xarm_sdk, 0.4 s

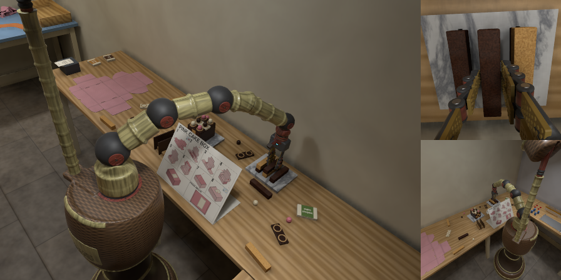R 696 -427 76, 0 0 -100, 24 97 0, 31. Base. Camera -511 -721 1222, 66 38 -65, 54 -84 7
arm.set_servo_cartesian([695.6, -427.4, 76.2, 180.0, -0.2, 166.2])
arm.set_gripper_position(200)
base.move(0.0, 0.0, 0.0)

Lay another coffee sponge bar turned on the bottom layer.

arm.set_servo_cartesian([675.3, -434.9, 110.7, 179.9, -0.5, 169.7])
base.move(-0.1, -0.2, 0.0)
